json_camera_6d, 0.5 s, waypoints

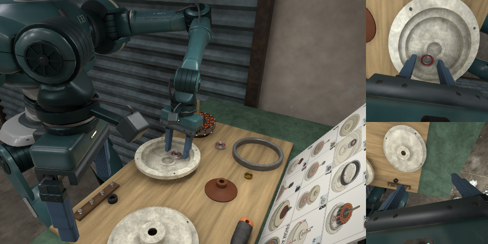R -135 107 379, -1 87 49, -9 48 -87, 110. L -18 83 767, -13 90 41, -86 -31 41, 49. Base. Camera 1318, 0 -87 -49
{"right": {"position": [-0.135, 0.107, 0.379], "rotation": [0.996, 0.057, -0.075, -0.093, 0.484, -0.870], "gripper": 0.110}, "left": {"position": [-0.018, 0.083, 0.767], "rotation": [-0.498, 0.294, -0.816, -0.857, -0.311, 0.411], "gripper": 0.049}, "base": [0.000, 0.000, 0.000]}

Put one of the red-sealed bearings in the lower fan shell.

{"right": {"position": [-0.135, 0.106, 0.379], "rotation": [0.997, 0.048, -0.065, -0.080, 0.487, -0.870], "gripper": 0.110}, "left": {"position": [-0.018, 0.084, 0.768], "rotation": [-0.498, 0.292, -0.816, -0.857, -0.310, 0.412], "gripper": 0.009}, "base": [0.000, 0.000, 0.000]}
